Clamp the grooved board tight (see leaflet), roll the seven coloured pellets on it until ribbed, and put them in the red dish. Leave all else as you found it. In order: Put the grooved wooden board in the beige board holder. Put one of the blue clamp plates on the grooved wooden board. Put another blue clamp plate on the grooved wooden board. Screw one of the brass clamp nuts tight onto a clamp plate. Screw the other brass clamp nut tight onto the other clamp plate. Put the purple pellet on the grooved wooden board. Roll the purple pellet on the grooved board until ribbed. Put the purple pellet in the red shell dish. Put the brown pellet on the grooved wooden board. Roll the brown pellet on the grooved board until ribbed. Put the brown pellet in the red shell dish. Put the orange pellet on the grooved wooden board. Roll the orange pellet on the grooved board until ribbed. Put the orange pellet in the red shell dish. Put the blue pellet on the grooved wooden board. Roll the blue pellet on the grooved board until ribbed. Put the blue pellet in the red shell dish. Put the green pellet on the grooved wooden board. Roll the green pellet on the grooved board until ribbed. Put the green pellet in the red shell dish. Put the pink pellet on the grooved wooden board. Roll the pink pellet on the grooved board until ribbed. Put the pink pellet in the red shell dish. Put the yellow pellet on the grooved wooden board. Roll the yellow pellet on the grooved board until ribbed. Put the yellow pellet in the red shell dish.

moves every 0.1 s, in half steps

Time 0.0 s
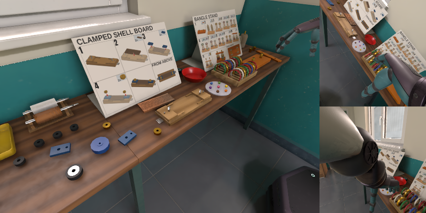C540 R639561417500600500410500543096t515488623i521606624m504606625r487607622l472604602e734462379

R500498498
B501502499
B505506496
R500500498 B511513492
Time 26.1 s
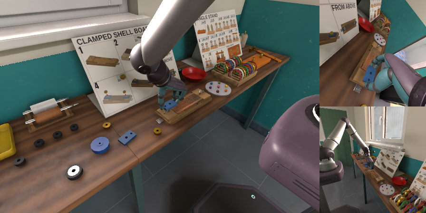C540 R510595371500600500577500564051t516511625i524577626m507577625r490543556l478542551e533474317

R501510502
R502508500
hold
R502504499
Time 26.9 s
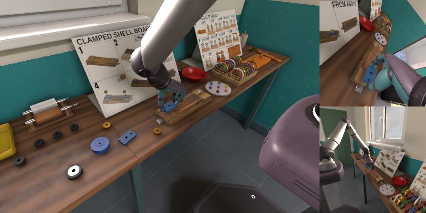C540 R510597371500600500577500564051t516510625i524576626m507577625r490543556l478542551e532475317

R502508500
R502514500
R502518499t500515499
R502518499t500517499i499493499m500493499
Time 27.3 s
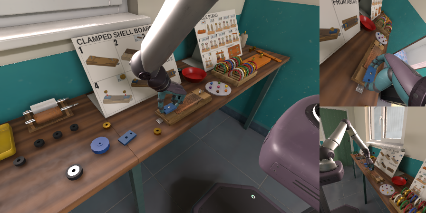C540 R510600371500600500577500564051t515510625i524576626m506577625r490543556l478542551e531477317

R502518499t500517498
R502516500
R502516500
R504512501
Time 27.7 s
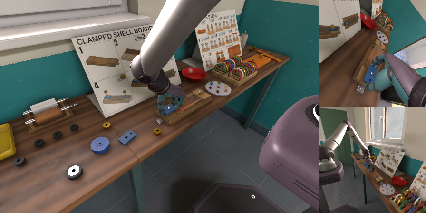C540 R510602371500600500577500564051t515510624i524576625m506577625r490543556l478542551e529478317

hold
Rt502516499
hold
hold
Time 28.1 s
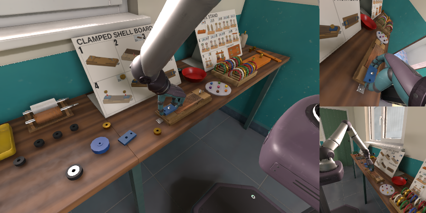C540 R510602371500600501577500564051t515510624i524576625m506576625r490543556l478542551e529479317

R502504499
R502506499t501512499i500495499m500496499
Rt500504500i500498500m500499500
Rt500499500i500501500m500501500
Rt500497500i500504500m500504500
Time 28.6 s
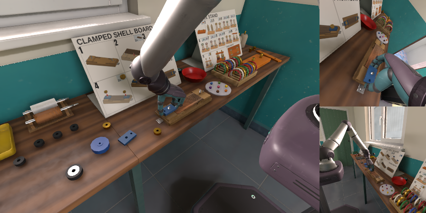C540 R510602371500600501577499564054t515508624i524576625m506576625r490543556l478542551e529479317

Rt500496500i500506500m500506500
Rt500495500i500512501m500512501r500500503l500499504
Rt500498500i500513501m500512501r500499504l500499503
Rt500502500i500515500m500511501r501497505l501498506
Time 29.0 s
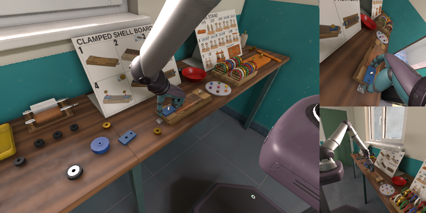C540 R509602371500600501577499564066t515504624i524583626m506586625r490542559l478541554e529479317

R506504501i500512499m500507500r500498506l500500503
R506486501t500503500i500508499l500501503
R502462499t500501500m500503501r500500504l501499504
R497438487498488501500t500505500i500495501m500496501l501499503
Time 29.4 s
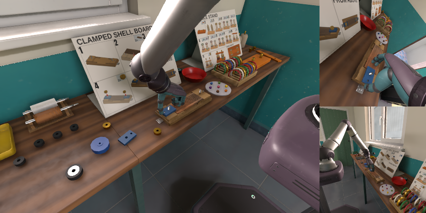C540 R510599371500600500577500564070t515507624i524593625m506590625r490540565l478540559e530478317

R488426471498470501500t500510500i500491501m500491500r500501498l501499499
R474442445500440500500t501515499i500489501m500490499r500500497
R461466423500414500500t500501500i500496500m500497500r500500501l500500501
R447488411500396500500t500498500m500499500e539464441
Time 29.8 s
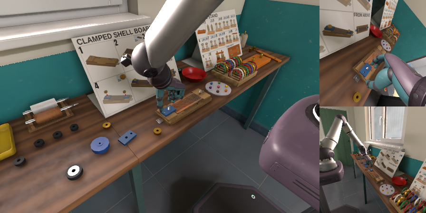C540 R505591362500600500551500586051t515516624i524584626m506581625r490540564l479539558e538469310

R438498413500388500500t499494500i500498499r500500502l500500502e535472449
R425500427500386500500t500498500i500497500r500500501
R413500440500386500500t500501500i500496500m500498500
R400504454500386502500t500504500i500499500
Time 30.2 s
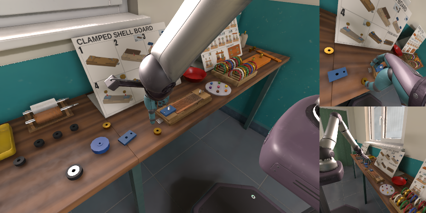C540 R492591350501600500488500599052t515513624i524581625m506581625r490540566l478539559e542465303

R398510463500390502500t500501500m500500501
R414520471500408502500t500505500i500498500m500498500r500500499
R435526478500428502500t500499500i500498500m500499500r499500500
R454534485500442502500i500499500r499500500
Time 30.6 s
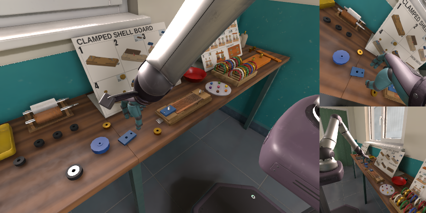C540 R478594345501600500441501580048t515516624i524579625m506579625r490540566l478539559e540468300

R464540485500450502500r500500501
R473542485500456500500
R477532484501466502500
R482514490
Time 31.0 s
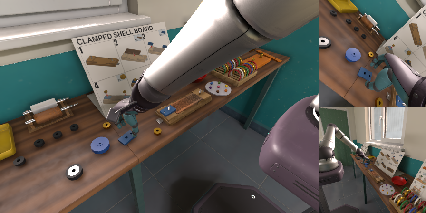C540 R474601343501600500423501564050t515514624i524580625m506579625r490540566l478539559e532484279

hold
R498500501500498502500
hold
hold
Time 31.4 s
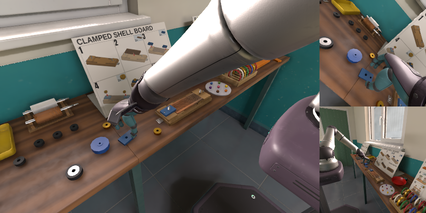C540 R473601343500600500422500562050t515514624i524580625m506579625r490540566l478539559e531488275

R502516499
R504532499500498500500
R504544499
R502542500t500506500i500494500m500494500e480560473
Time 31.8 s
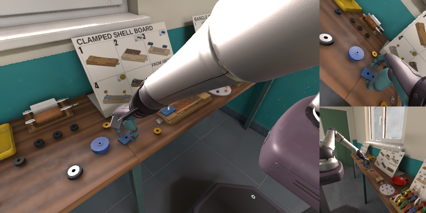C540 R473606343500600500421500561050t515514624i524579625m506579625r490540566l478539559e529493273

R502530500t500512500i500488500m500488500e486544480
Rt500512500i500488500m500488500
Rt500503500i500499500m500499500r500500499
Rt501511498i499497499m500497499r500500497l501500498
